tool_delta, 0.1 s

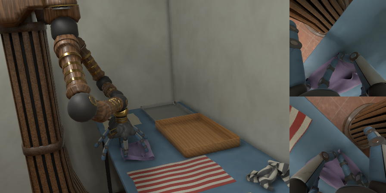R -159 689 1426, 0 100 0, -25 0 97, 0, tips 0 -8 180, 115 0 177, 1 10 181, -115 0 177. L -192 707 1592, 0 100 0, -25 0 97, 6, tips 0 13 178, 146 0 157, 0 -12 179, -146 0 157. Base. Camera 725, -2 26 97, 100 8 0

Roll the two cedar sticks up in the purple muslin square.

R500500500t500516490i501500500m499477486r500500500 L500498503500500500494t500496500i499500501m500504500r501500500
